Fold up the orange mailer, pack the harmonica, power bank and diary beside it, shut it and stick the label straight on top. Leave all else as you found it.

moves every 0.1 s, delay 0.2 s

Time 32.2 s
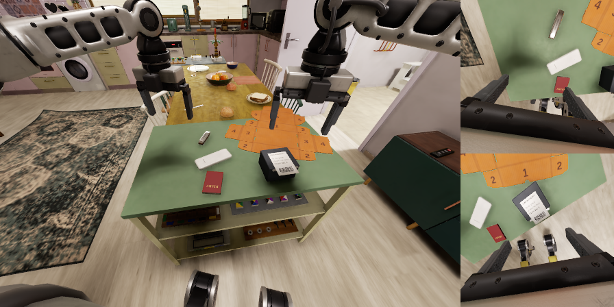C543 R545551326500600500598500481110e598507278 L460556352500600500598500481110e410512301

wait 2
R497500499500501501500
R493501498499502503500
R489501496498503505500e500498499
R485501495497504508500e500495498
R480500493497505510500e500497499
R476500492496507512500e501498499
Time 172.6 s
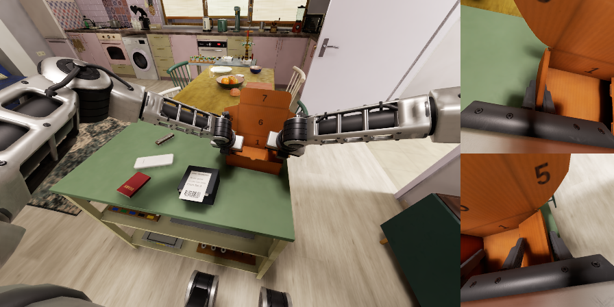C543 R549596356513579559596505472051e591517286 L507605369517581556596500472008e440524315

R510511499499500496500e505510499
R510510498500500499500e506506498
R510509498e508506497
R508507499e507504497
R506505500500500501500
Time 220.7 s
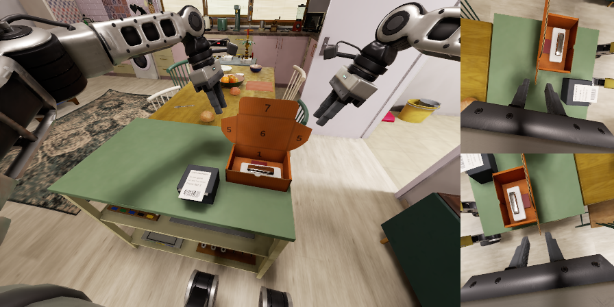C543 R567556345468594508521498598033e607508272 L498557362533594491471501404032e434513312

R494516504496498501500 L505516499496495501500
R493519504497498501500 L506520499497496500500
R493521503 L507521498498498500500
R493519502e497505504 L506519498
R494514500 L505514498
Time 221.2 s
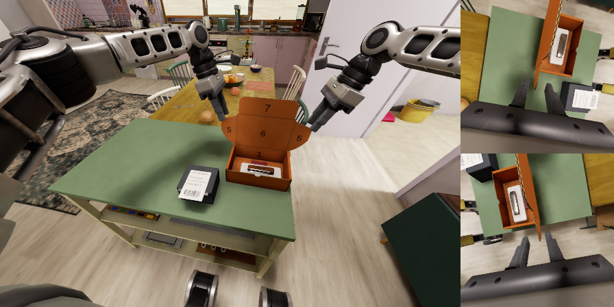C543 R565563347466594503518504598033e604512276 L500564361533594489477497403032e435516312

R496509500 L504510499
R499505500 L502505499
hold
R500500500
hold
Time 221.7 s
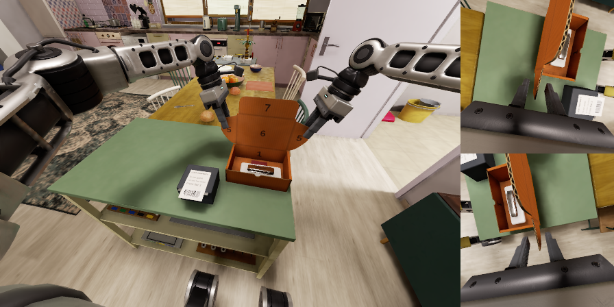C543 R563569347466594503518503598033e604514277 L502569360533594488477496403032e436519313

R500500500500500500496 L500500500500499500496
hold
R500500500500500500496 L500500500500500500496
hold
R500500500500500500496 L500500500500500500496
hold
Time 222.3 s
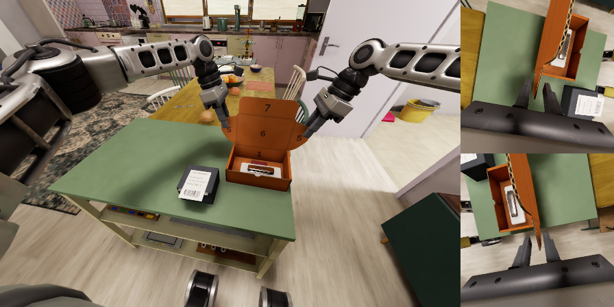C543 R563569347466594503518503598025e604514277 L502569361533594489478496403024e436519313

R500500500500500500496 L500500500500500500496
hold
R500500500500500500496 L500500500500500500496
hold
R500500500500500500497 L500500500500500500497
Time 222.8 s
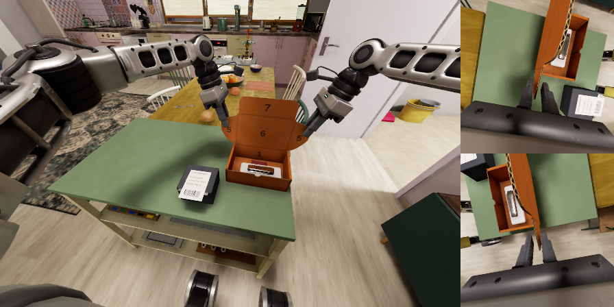C543 R563569347466594503518503598017e604514277 L502569361533594489478496403016e436519313

hold
R500500500500500500497 L500500500500500500497
hold
R500500500500500500497 L500500500500500500497
hold
